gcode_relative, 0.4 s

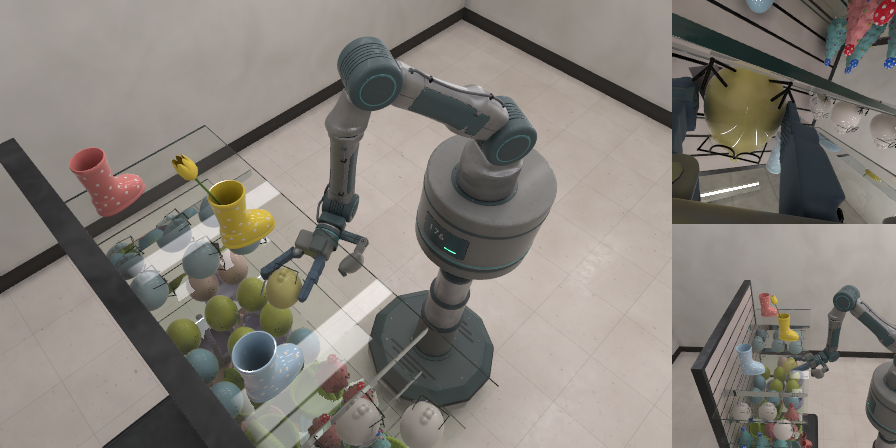R 603 -79 38, 89 41 -20, -42 91 0, 90. Camera 935 396 1068, -41 -44 -80, -73 68 0

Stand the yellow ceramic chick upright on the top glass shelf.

G91 G1 X4.6 Y1.4 Z-0.9 A0.0 B0.0 C0.0 S90.0
